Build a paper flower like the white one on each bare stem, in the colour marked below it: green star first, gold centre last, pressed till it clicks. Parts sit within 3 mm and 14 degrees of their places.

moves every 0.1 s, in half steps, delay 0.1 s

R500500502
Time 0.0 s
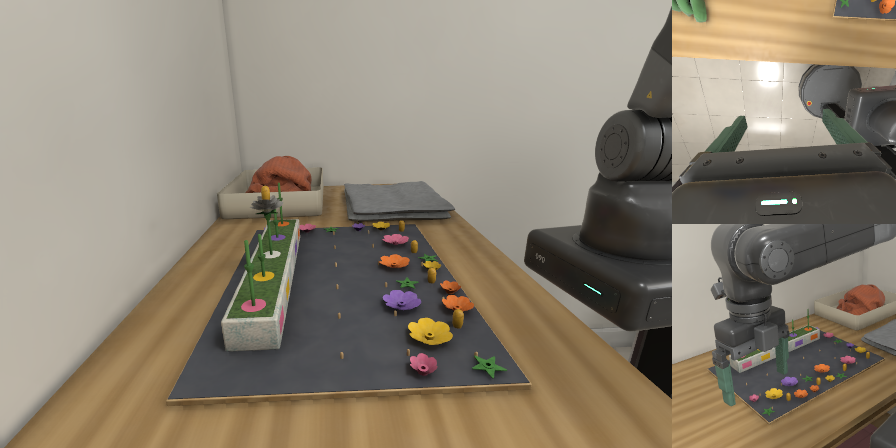C519 R603499291500600500485500599110e628415377

R494502505500502500500
R485508513500504500460
R470520521500510500460
R455534532500518500460
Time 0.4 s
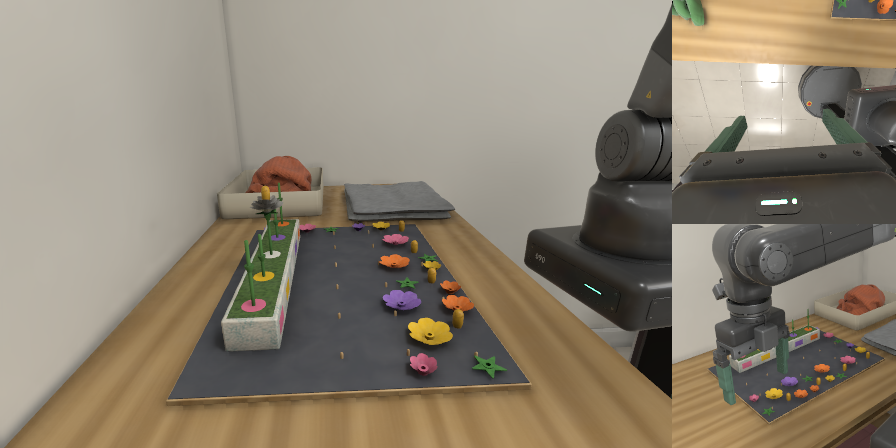C519 R601501293500600500487500599110e628415377

R442546541500522500500
R436554547500524500460
R432558546500526500467
R432560546500526502500
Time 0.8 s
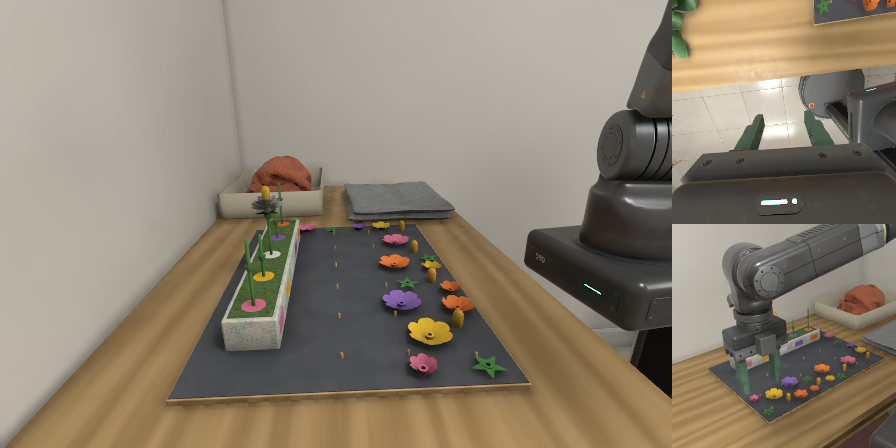C519 R588511302500600500505500600048e625415378

R432562548500526502500
R434562548500526500500
R434562546500526500500
R434562544500526502500
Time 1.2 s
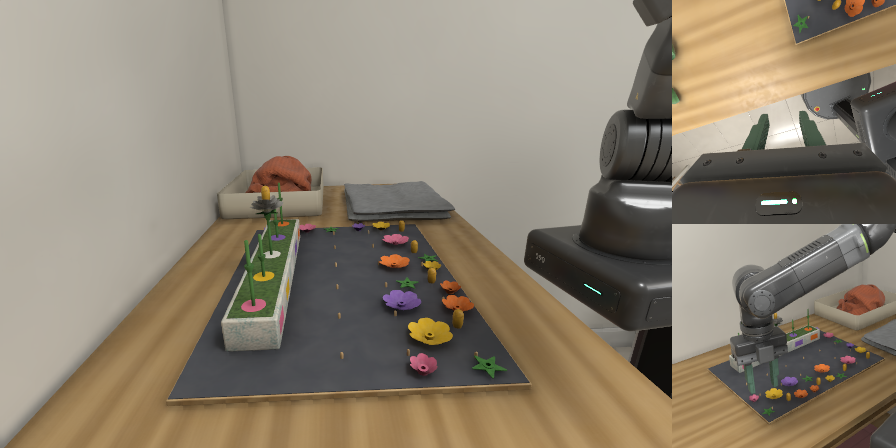C519 R573525312501600500524500597043e620416375

R436564547500526502500
R436564545500526502500
R438566545500526500500
R438568543500526500500
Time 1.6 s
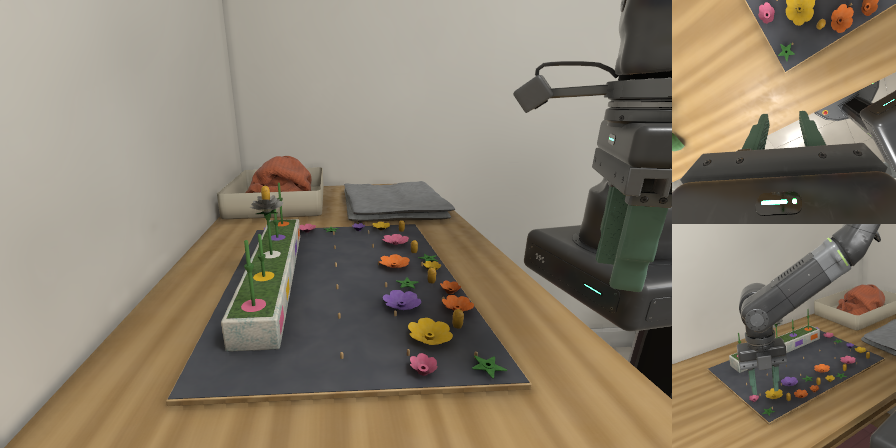C519 R559540321500600500543500590043e611419370

R440570543500526502500
R442572541500526502500
R449570538500524502500
R457564530500524500500
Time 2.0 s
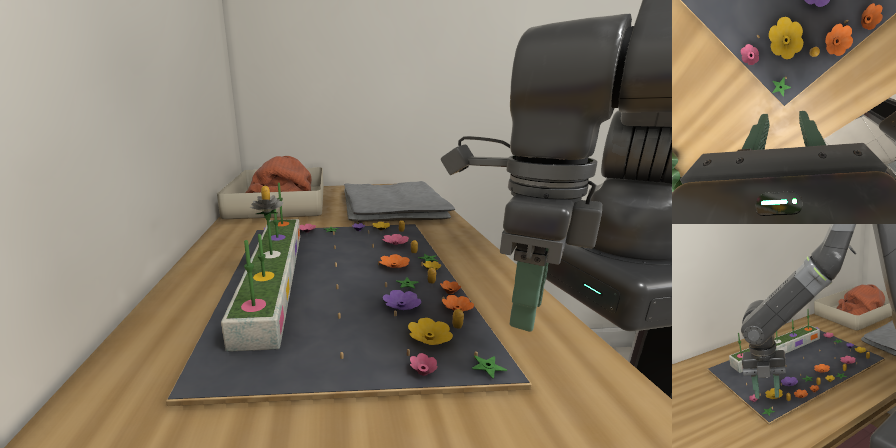C519 R546556330500600500561500580043e598425363

R474550520500516500500
R491532509500506502500
R500514504
hold
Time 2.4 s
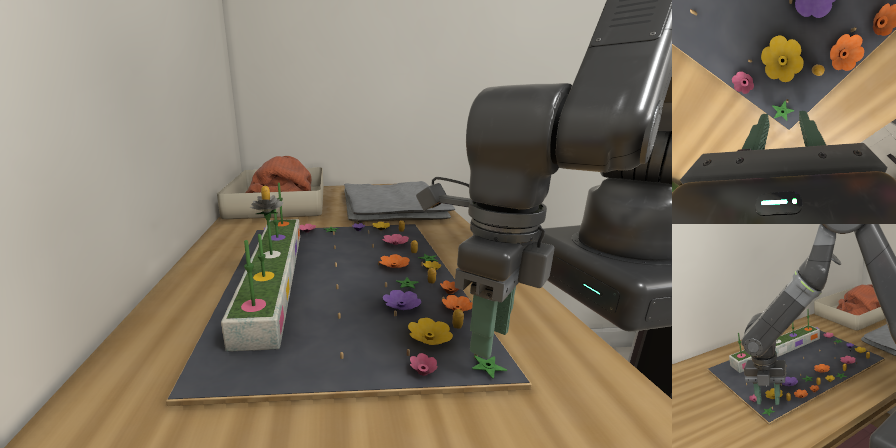C519 R541566334500600500568500574043e588431358

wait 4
R504498502
hold
hold
hold
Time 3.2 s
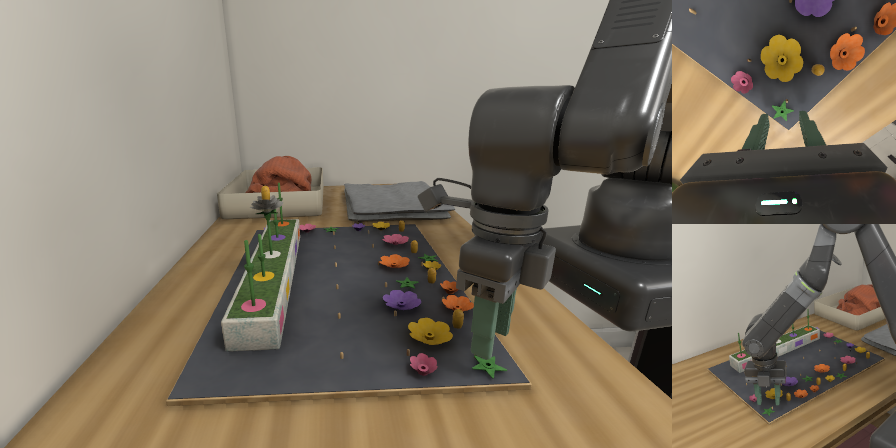C519 R541566334500600500568500574043e588431358

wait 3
R502516500
R502534500500502500500
R502538500
R502530500
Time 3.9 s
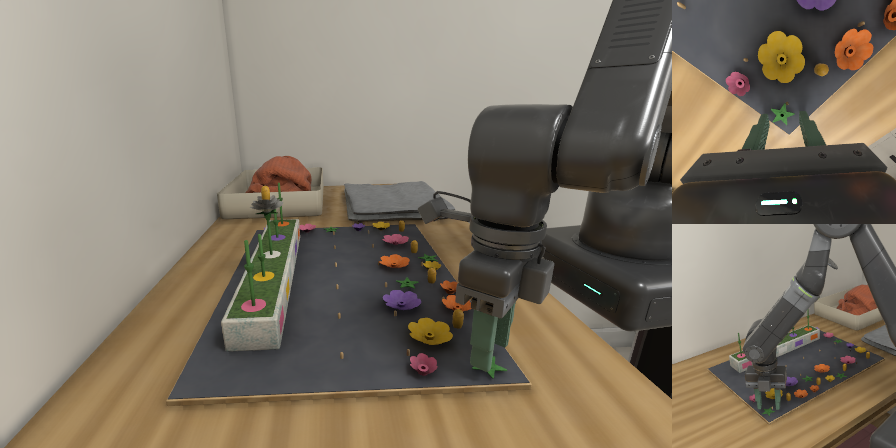C519 R541571334500600500568500573043e586433356

R502516502
hold
hold
R502498502500500500497
R502498502500500500496
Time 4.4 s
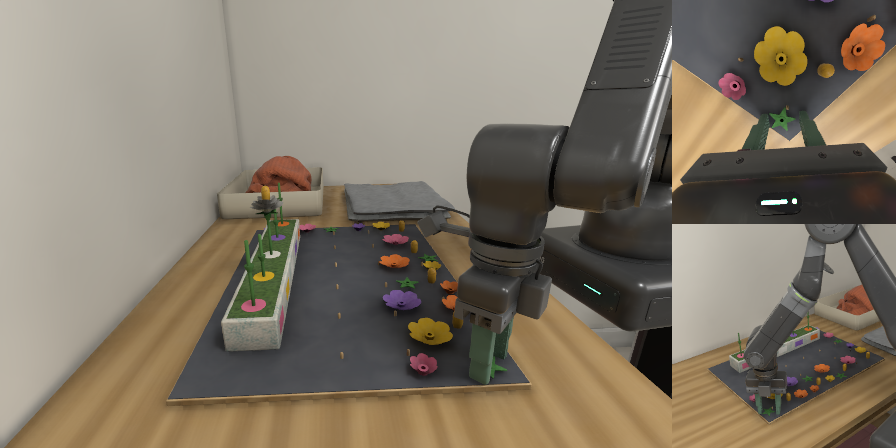C519 R542574334500600500568500573043e584435353

hold
hold
hold
R500500500500500500497
hold
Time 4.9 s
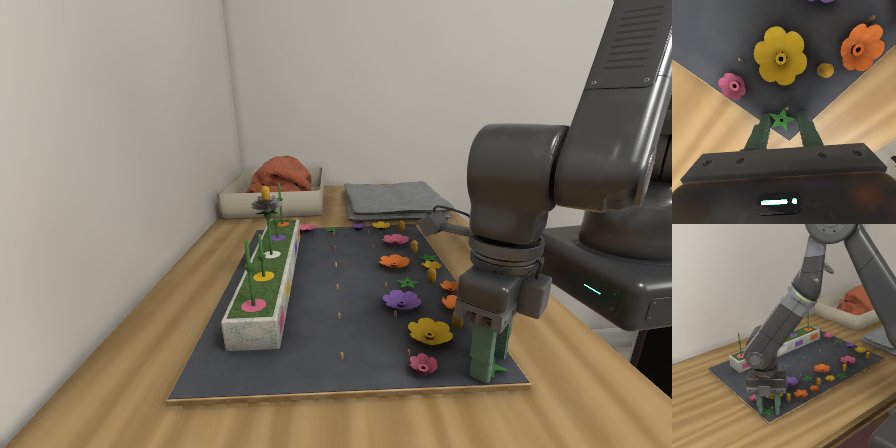C519 R542574334500600500568500573036e584435353

R502498502500500500497
hold
hold
hold
R500486502
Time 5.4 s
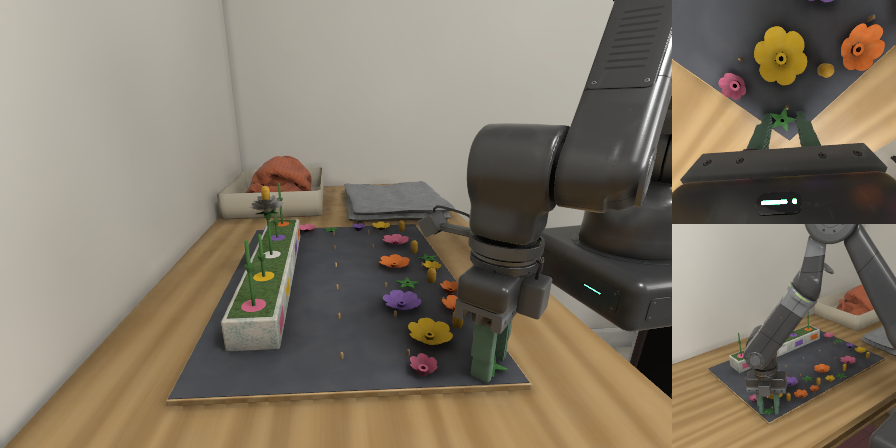C519 R542574334500600500568500573035e584435353

R498472502
R485454507500498500500
R467442511
R446438517500496500500
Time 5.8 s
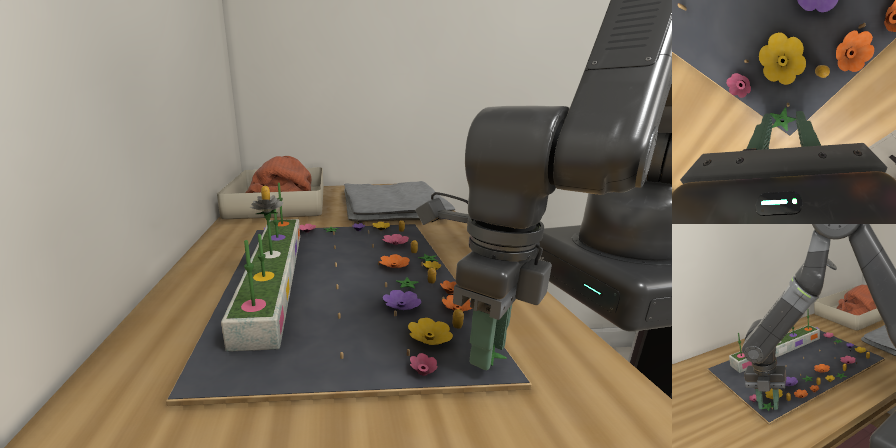C519 R540568334500600500568500573035e586433357

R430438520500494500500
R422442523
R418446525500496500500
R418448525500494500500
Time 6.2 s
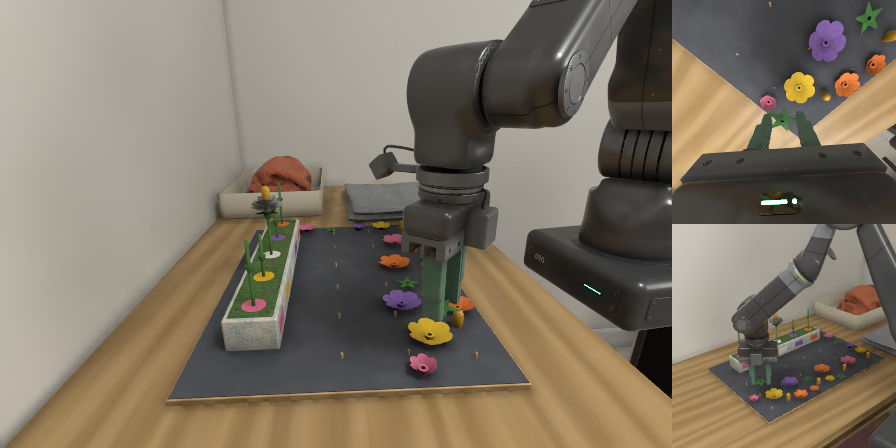C519 R526555338500600500566500575035e585430364

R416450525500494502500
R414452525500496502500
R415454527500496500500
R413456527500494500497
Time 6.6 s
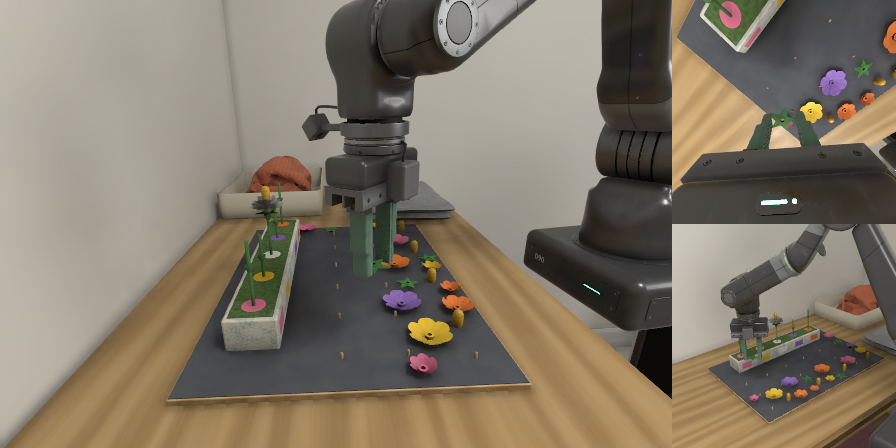C519 R506544343500600500563500578033e578432368

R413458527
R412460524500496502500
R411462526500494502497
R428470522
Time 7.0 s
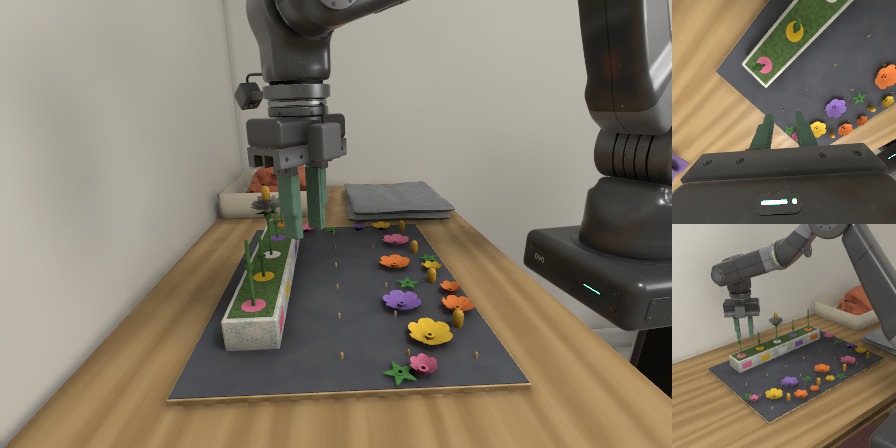C519 R487535349500600500560500580030e568438370

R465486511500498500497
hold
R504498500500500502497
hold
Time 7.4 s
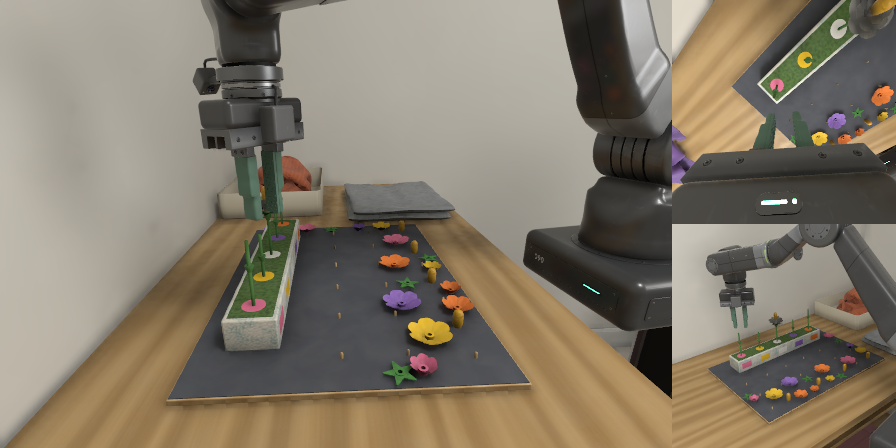C519 R477531352500600500558500582024e563442371

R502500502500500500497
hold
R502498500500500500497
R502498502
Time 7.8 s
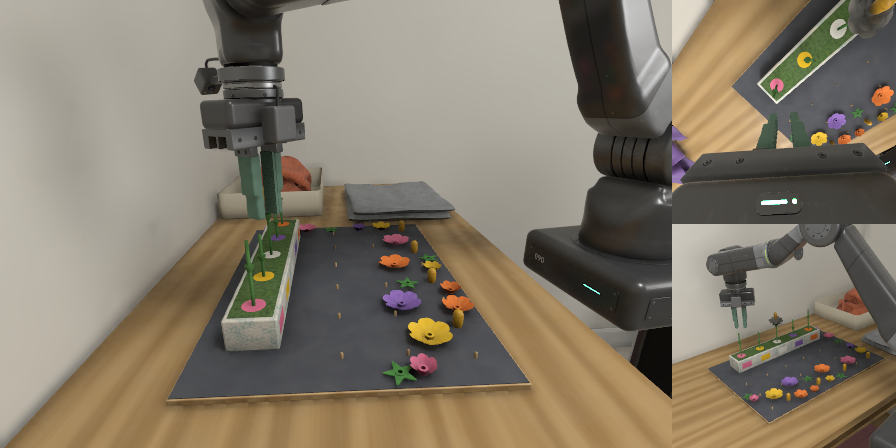C519 R477531352500600500558500582018e563442371

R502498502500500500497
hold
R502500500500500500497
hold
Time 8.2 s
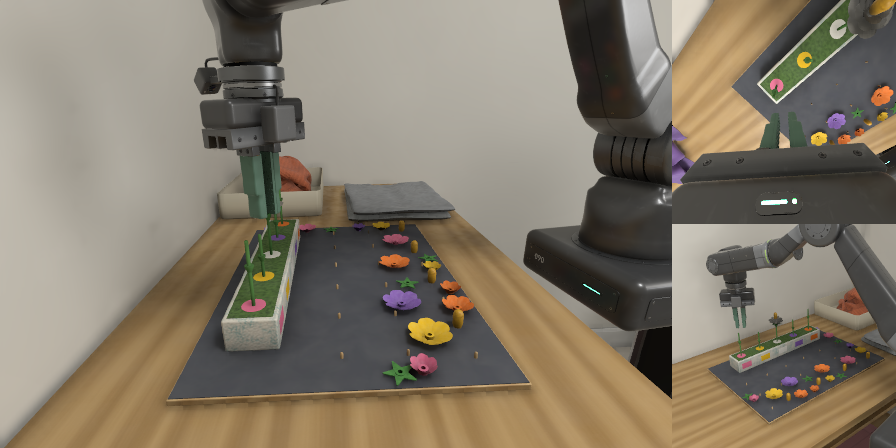C519 R477531352500600500558500582012e563442371

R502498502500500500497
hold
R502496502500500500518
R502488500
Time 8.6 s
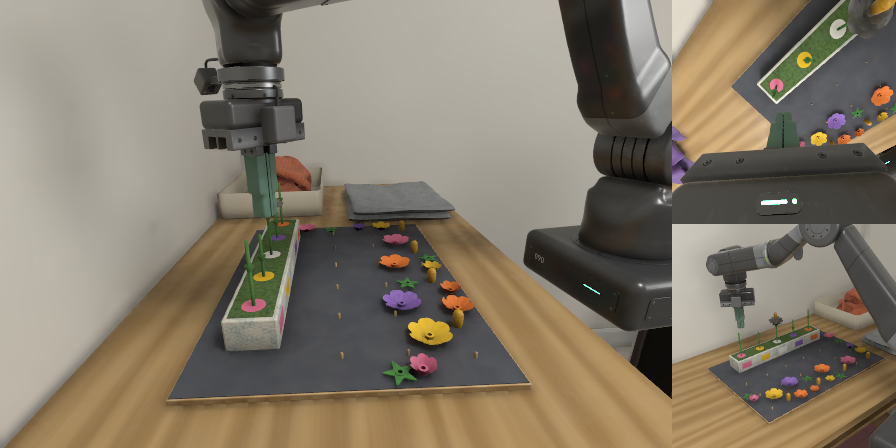C519 R477531352500600500558500582000e563442371

R504482500500500502540
R510486497500500502540
R519496494500496500535
R529510486500484500500
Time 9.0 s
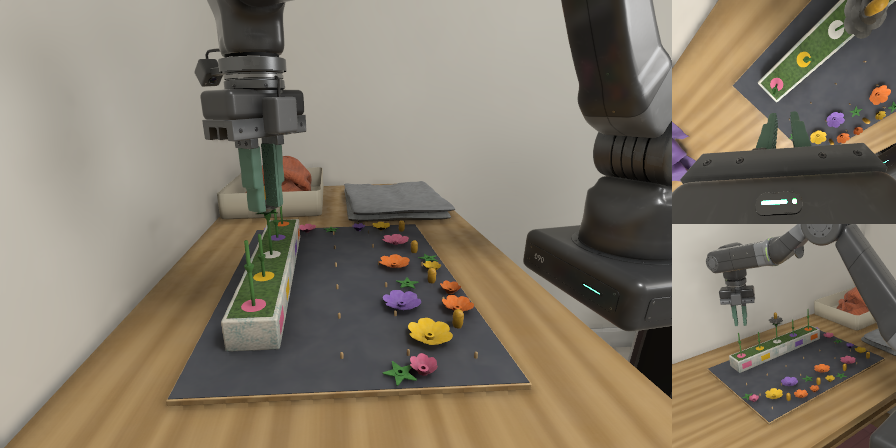C519 R478529352500600500558500582029e564441371

R542522480500474500500
R552532474500468500500
R559540471500466500500
R561544469500464500500
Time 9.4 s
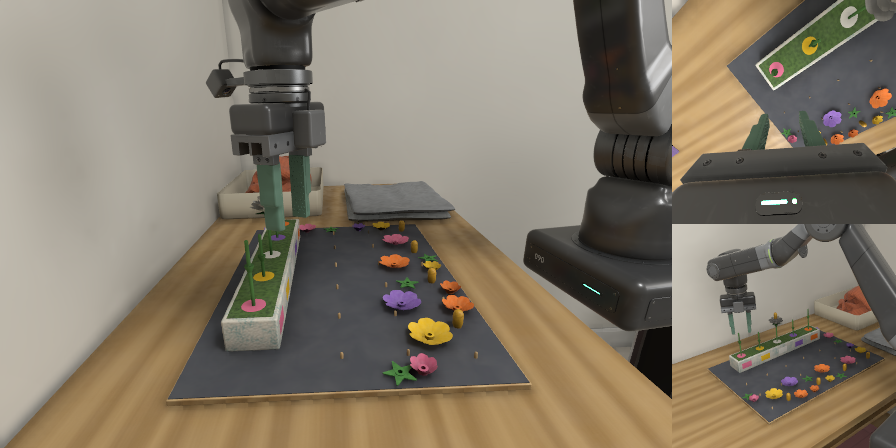C519 R486534347500600500543500590043e569438370

R561546471500464500500
R559548471500464500500
R557550471498464500500
R555552473498462500500
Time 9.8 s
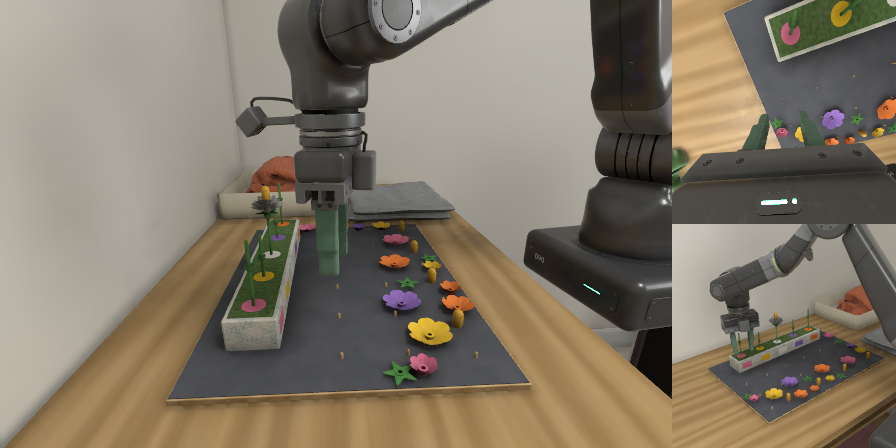C519 R499544340500600500517500599043e573436366

R554554475500464500500
R550558476500464500500
R542558480500464500500
R531550487500468498500
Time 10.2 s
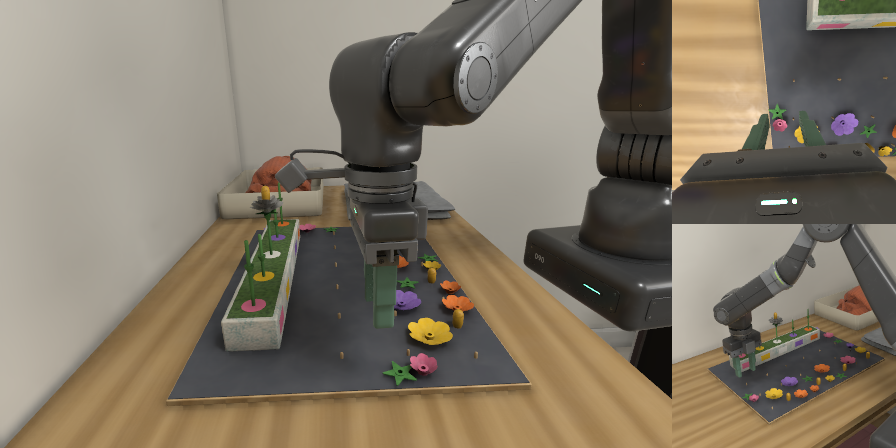C519 R510557334499600500488500599043e575437361

R521540494500476498500
R510524497498486500500
R504514500
R502506502
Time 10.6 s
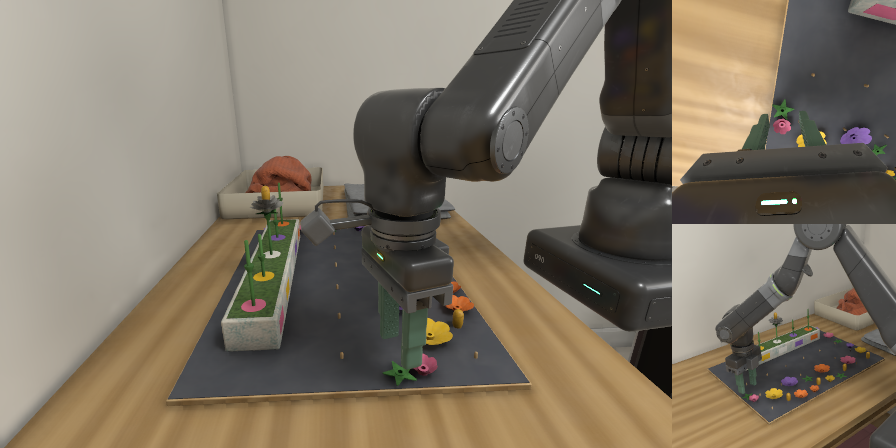C519 R515566332500600500470500595043e574440357

hold
hold
hold
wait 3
R502512502
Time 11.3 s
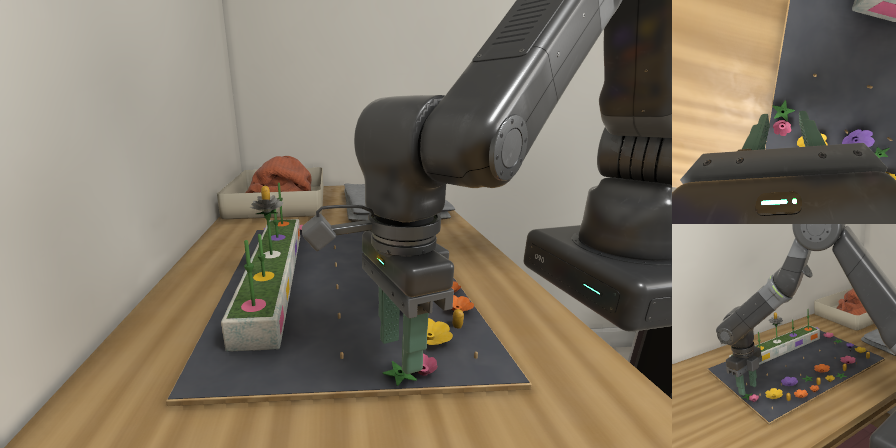C519 R515567332500600500470500595043e573441356

R502528502
R500532502
R500526502
R502512502
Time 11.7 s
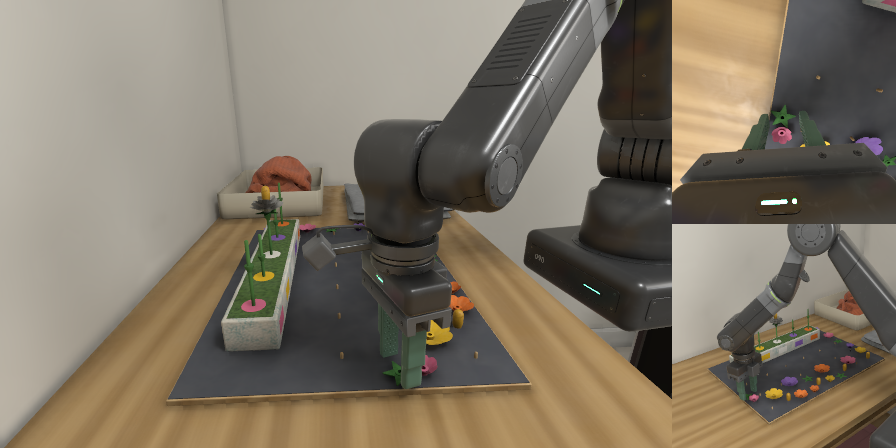C519 R515573332500600500470500595043e571443355

hold
R502498502
R502500502500500500497
hold
hold
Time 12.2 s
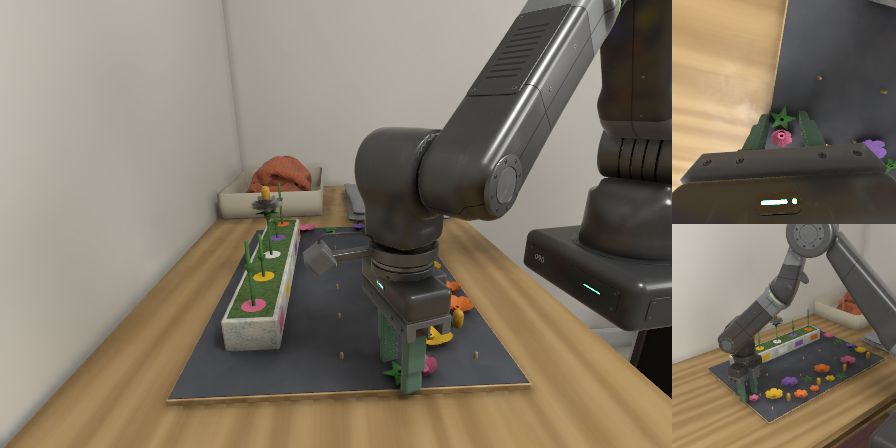C519 R515574332500600500470500595043e570444354

R502498502500500502496
hold
R502498500500500500497
R500498500
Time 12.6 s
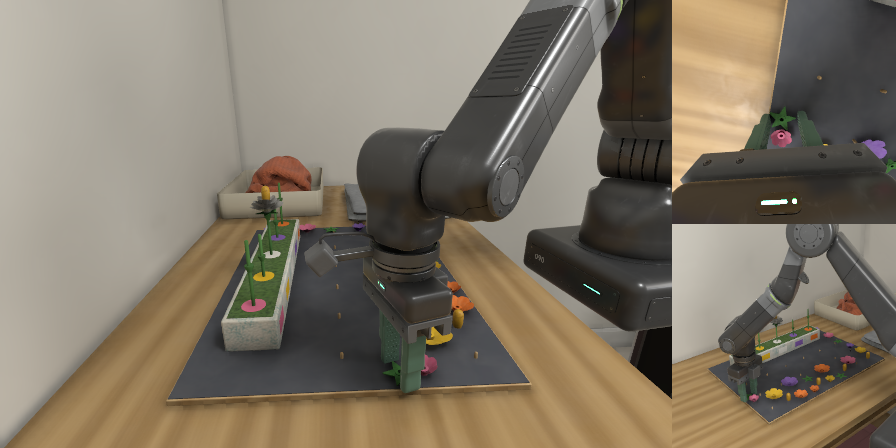C519 R515574332500600500470500595039e571444354

R500498502500500500497
hold
hold
R502496502
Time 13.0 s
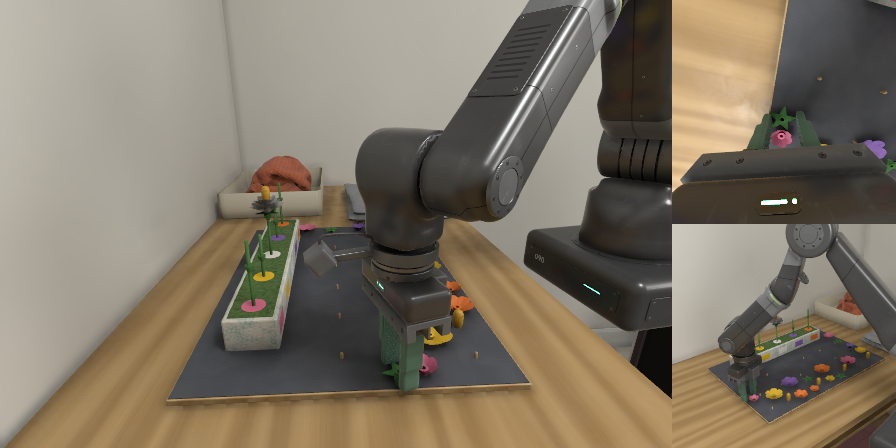C519 R515574332500600500470500595035e570444354

R502484502
R500470502
R487448507500494500500
R471432516500490500500
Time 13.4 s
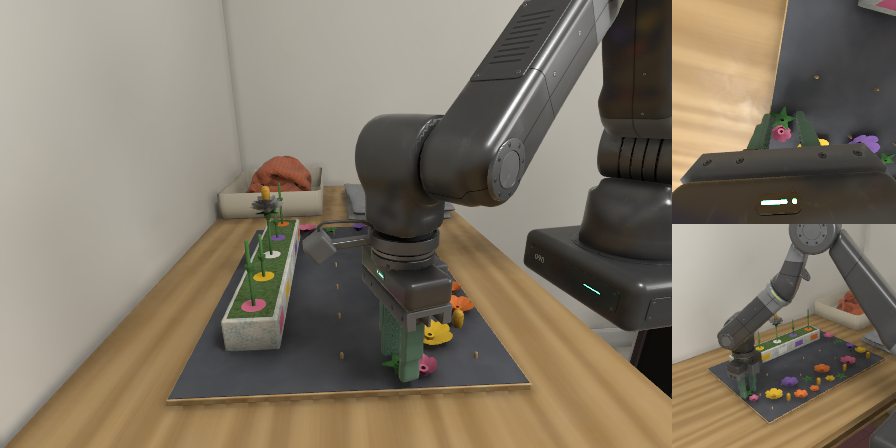C519 R515569332500600500469500595034e572442355

R454426524500488500500
R439426531500486500500
R431428534500484500500
R429430536500484500500
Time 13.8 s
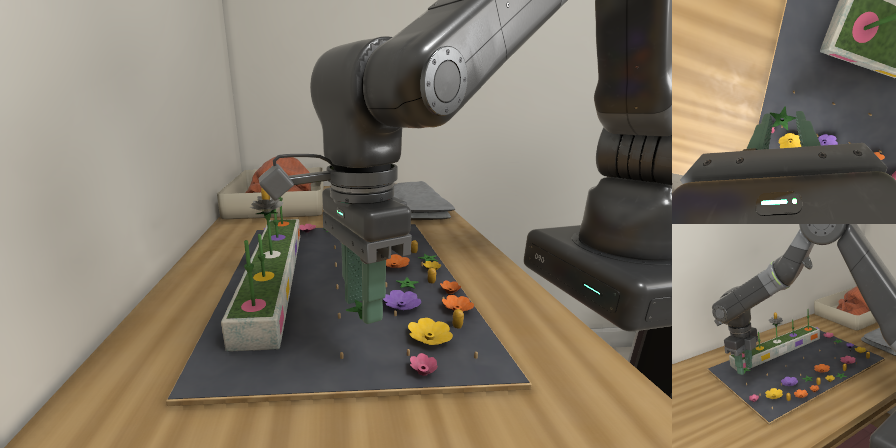C519 R503554337500600500460500592035e573438362

R427434536500484500500
R424438538500484500500
R422442537500484500500
R422444539500484502500
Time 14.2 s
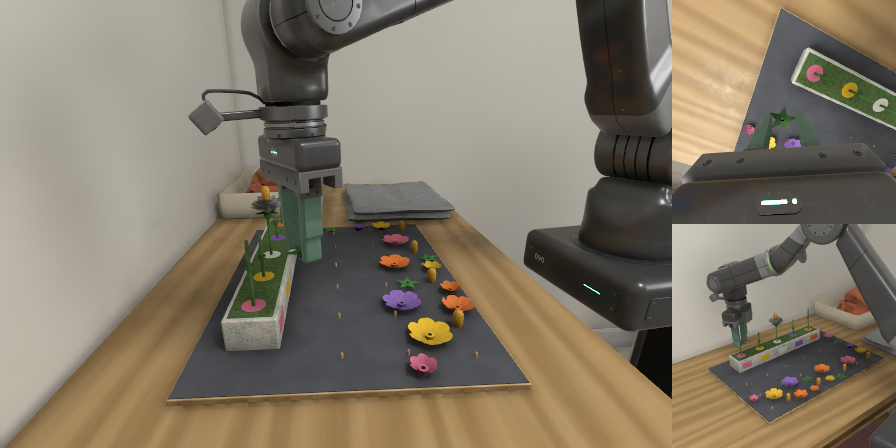C519 R486539345500600500449501586035e568440367

R420452539500484502500
R427462536500486500500
R456478522
R487490509
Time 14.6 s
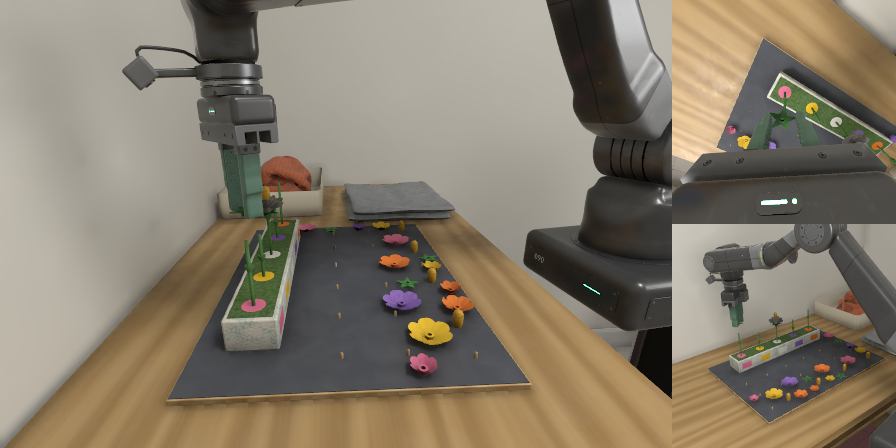C519 R470530353501600499440501580035e558446371

hold
hold
hold
hold
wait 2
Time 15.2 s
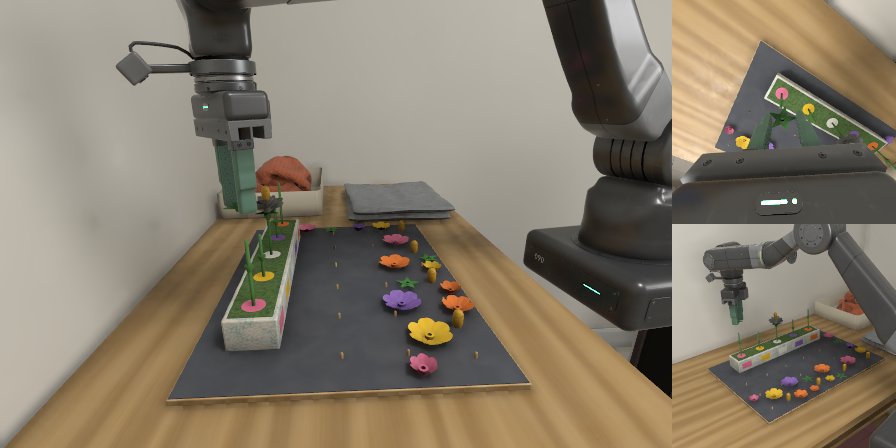C519 R469530353500600500440500580035e557447371

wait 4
R504516498
R506534497
R504540498
R502532500
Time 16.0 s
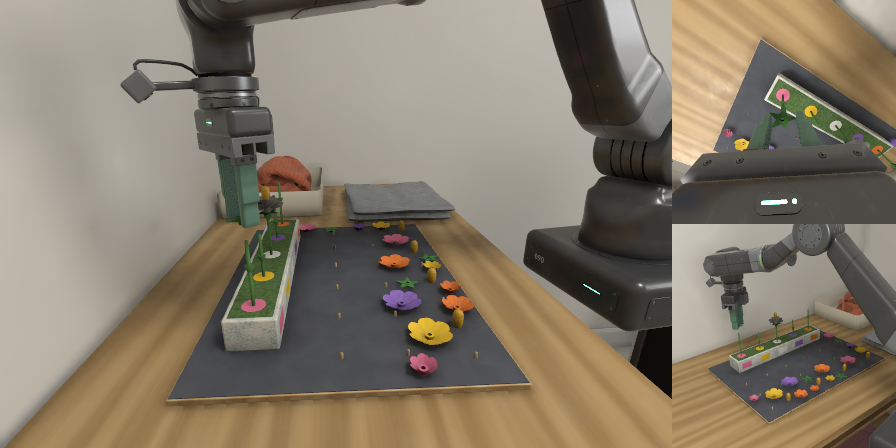C519 R470535353500600500440500580035e557448371

R502516500
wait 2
R502498502
R502500502
R502504502
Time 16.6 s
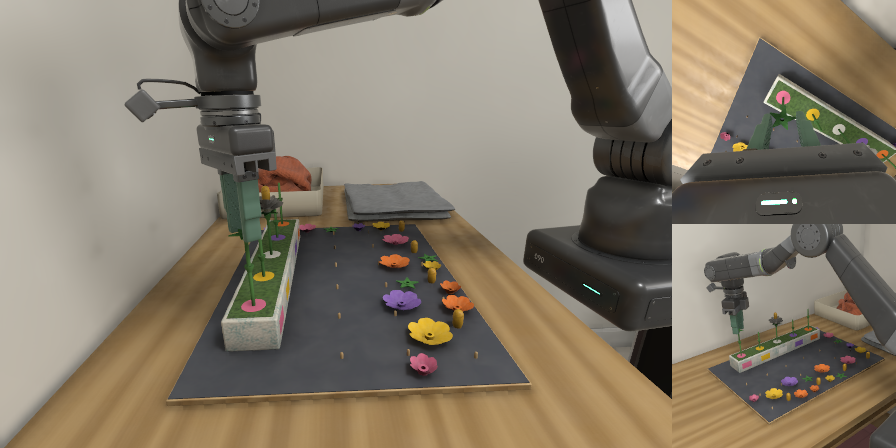C519 R470538353500600500440500580035e556449370

R502506502
R502506502
R502504502
R502504500
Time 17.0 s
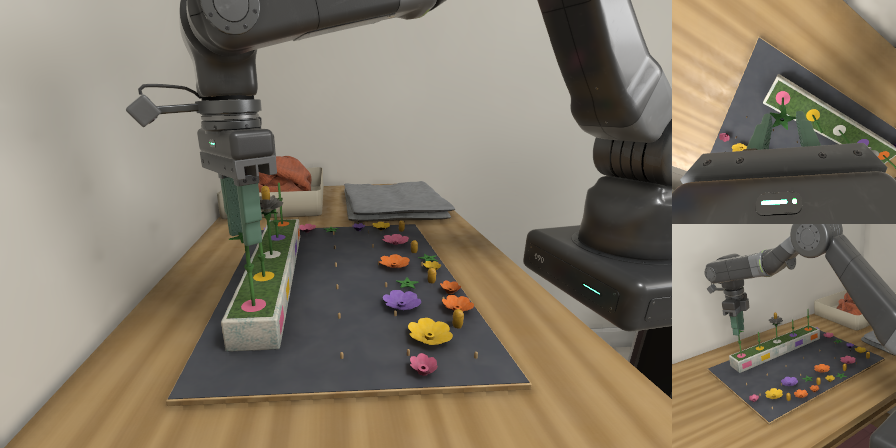C519 R470539353500600500440500580035e556449370

R502506500
R502514500
R502522502
R502530502
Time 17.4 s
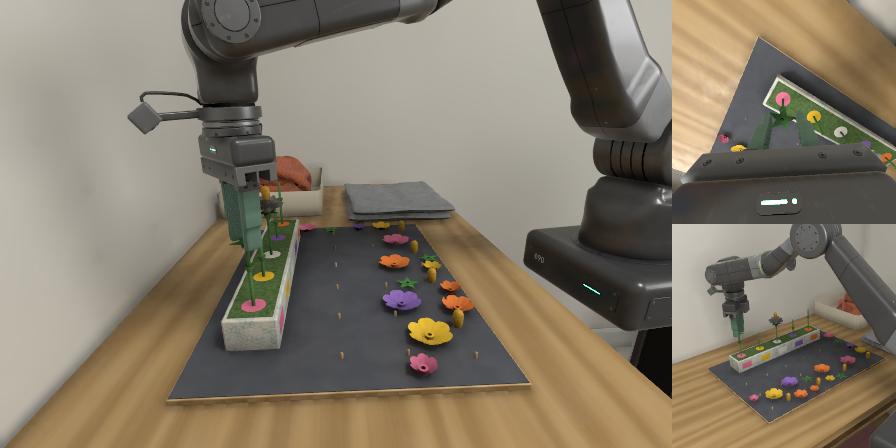C519 R470541353500600500440500580035e555450370

R502532502500500502509
R502520500
hold
hold
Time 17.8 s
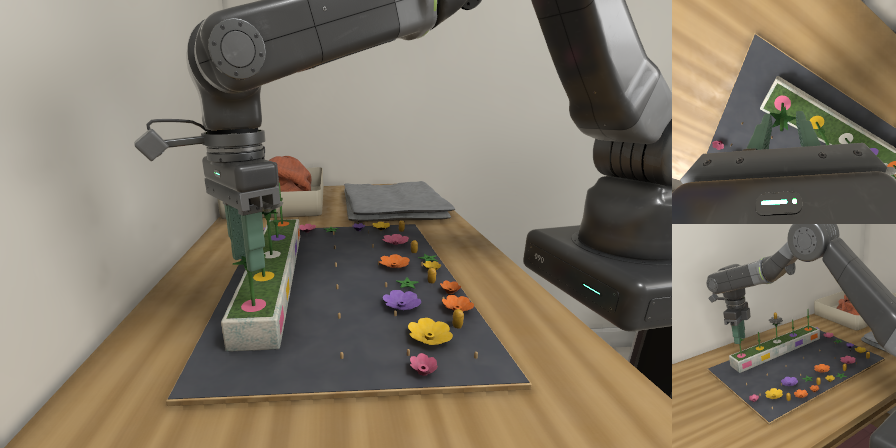C519 R470548353500600500440500580035e554452369

hold
hold
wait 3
R502484502
R505472506500500500520
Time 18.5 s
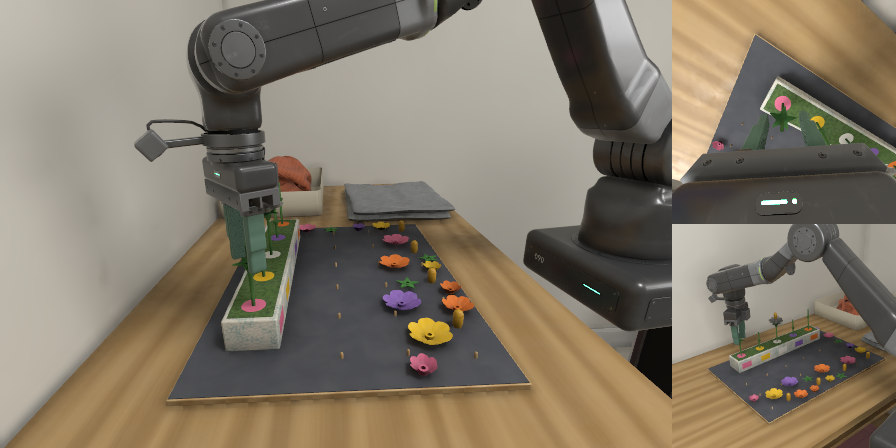C519 R470547353500600500440500580044e554452369

R518466524500504500500
R534470543500508500500
R551482565500510500500
R563496580500512500500
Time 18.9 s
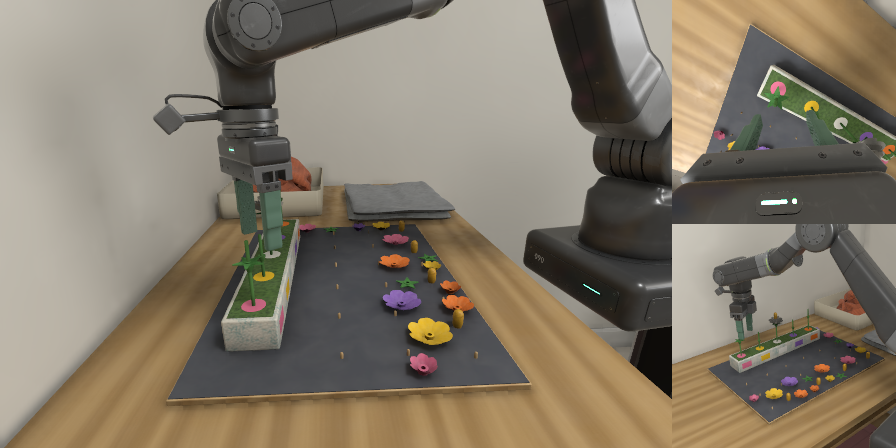C519 R475541359499600500443500582064e558446372

R569504588500514500500
R569508588500514500500
R567514586502512498500
R567516586502512498500
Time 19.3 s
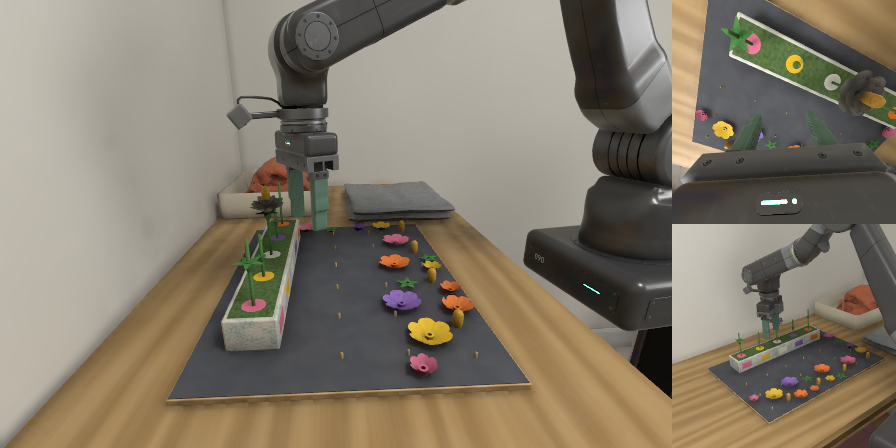C519 R490543378499600500452500588064e567435382

R567520586500514500500
R569522586500514500500
R567524584500514500500
R567526582500514500500
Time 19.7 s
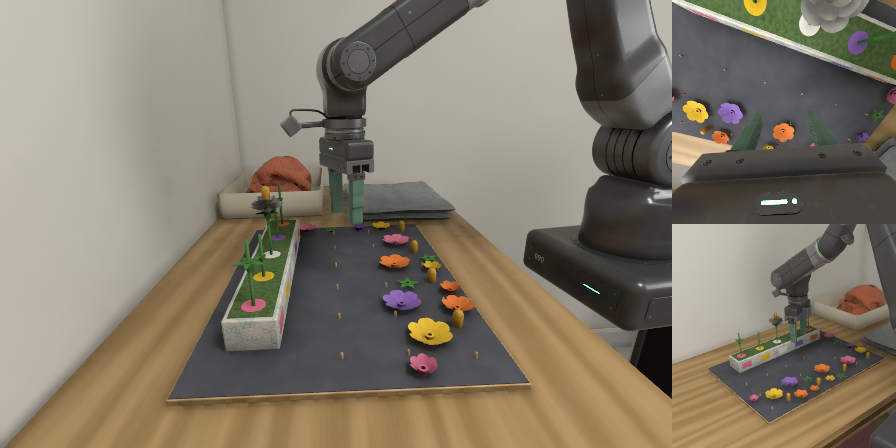C519 R504548397500600500461500592064e574429391

R565528582502514500500
R565532582502512498500
R565536582500512498500
R563540580500514500500
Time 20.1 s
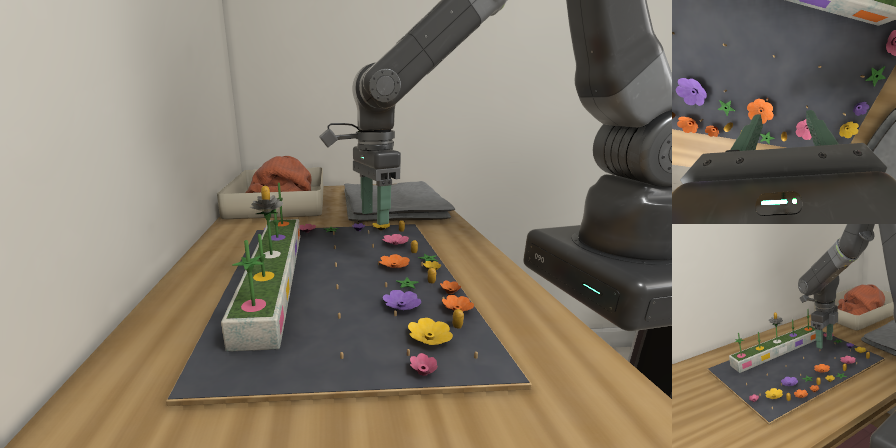C519 R519555415500600500470500595064e578427399

R556544571502514500500
R547544558502512500500
R529536535
R511524511
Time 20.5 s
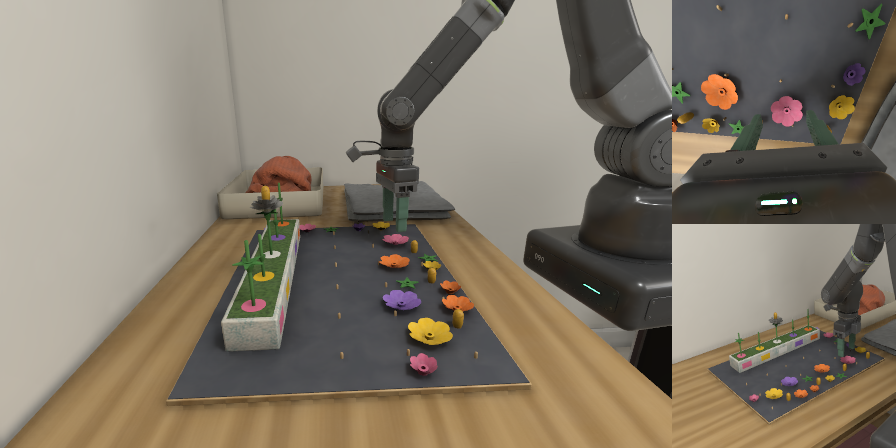C519 R530564430500600500480500598064e576428407

R502512500
hold
R502498498
hold
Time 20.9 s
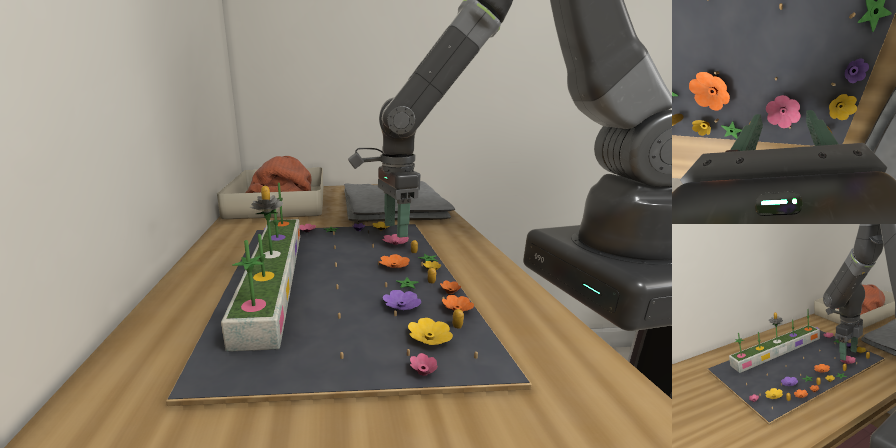C519 R530567430500600500480500598064e574429408

hold
hold
hold
R500500498
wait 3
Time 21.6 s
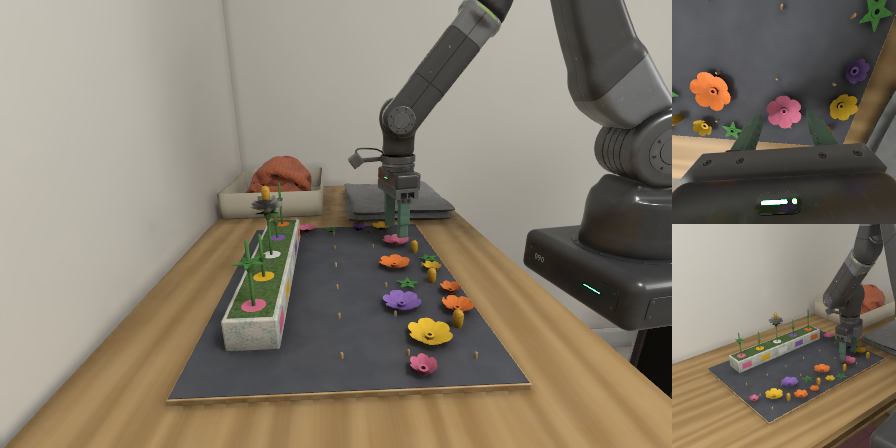C519 R530567430500600500479500598064e574429408

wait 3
R502510500
R502522500500498500500
R502524500
R502518500
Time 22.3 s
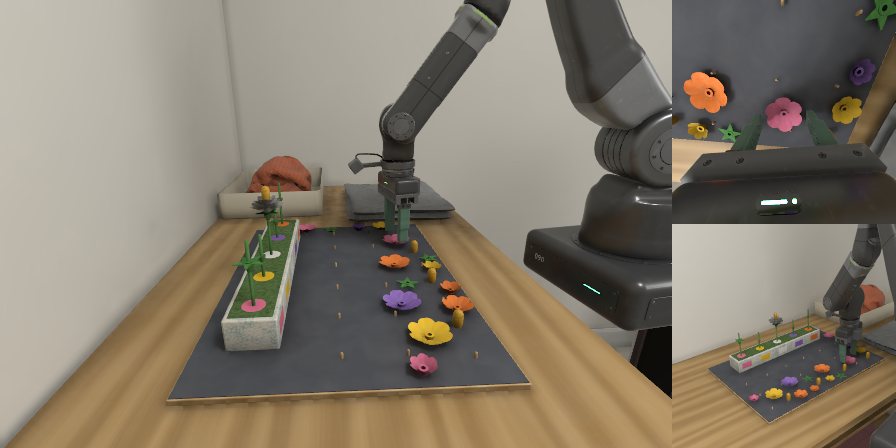C519 R530570430500600500479500598064e572431408

R504510500
hold
hold
R500498498500500500497
hold
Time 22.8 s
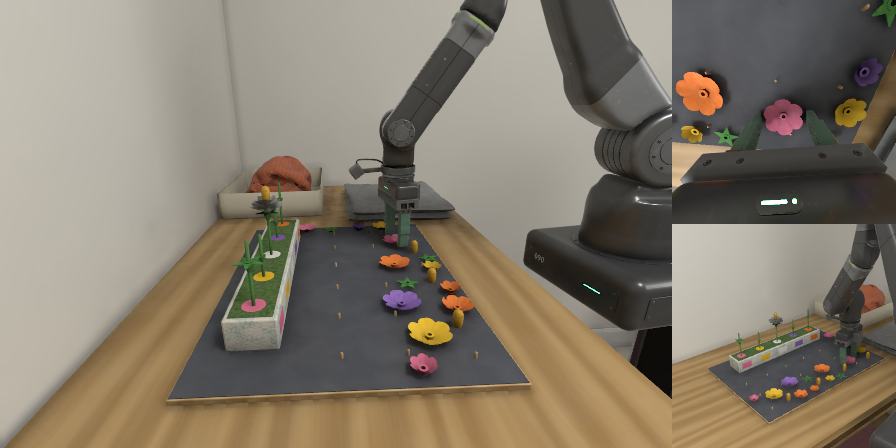C519 R530572430500600500479500598064e569432408

hold
R502498500500500500496
hold
R502500500500500502497
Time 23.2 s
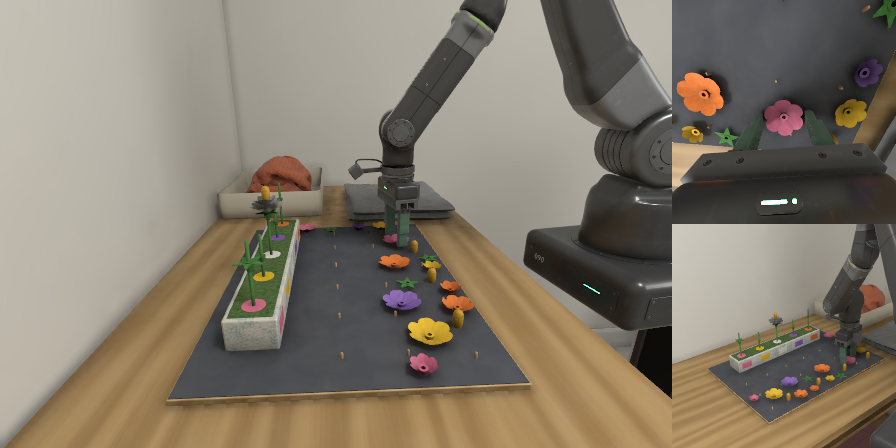C519 R530572430500600500479500598060e569432408

hold
R502498498500500500497
hold
R502498500500500500497
